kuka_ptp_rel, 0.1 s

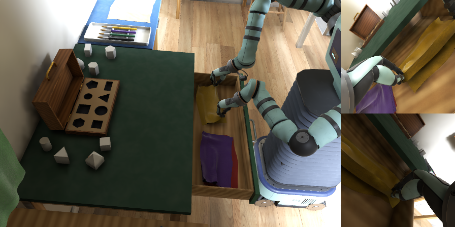R joints 112 31 -130 99 -157 58 -67, 564 -90 763, 9 -4 -100, 100 -3 9, 0, tips 12 32 105, 18 41 105, 4 41 106. L joints 60 42 -62 104 54 -94 105, 542 104 762, 0 0 -100, -100 -5 0, 0, tips 15 -40 103, 18 -49 107, 4 -33 100. Torso joints 186. Base. Camera 772 945 1728, 0 -65 -76, -100 -6 5

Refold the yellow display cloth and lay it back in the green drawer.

R: PTP_REL {A1 -0.44, A2 0.08, A3 0.08, A4 -1.41, A5 0.47, A6 -1.40, A7 -0.81}
L: PTP_REL {A1 -0.01, A2 -0.66, A3 0.03, A4 -0.84, A5 -0.18, A6 -0.52, A7 0.83}
